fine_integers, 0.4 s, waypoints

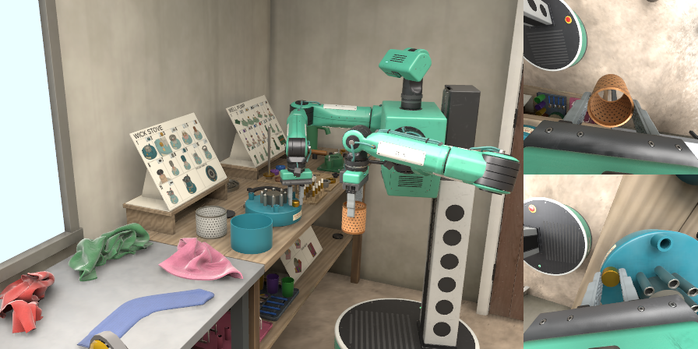R 452 112 859, 0 0 -100, 95 32 0, 29. L 238 504 993, -1 0 -100, 26 97 0, 68. Base. Camera 256 2037 1570, 16 -94 -30, -99 -17 0
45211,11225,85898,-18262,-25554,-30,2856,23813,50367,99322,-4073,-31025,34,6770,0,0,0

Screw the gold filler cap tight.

45210,11304,85916,-27094,-15917,-1,0,23831,50350,99373,-4075,-31024,31,5788,-4,6,2
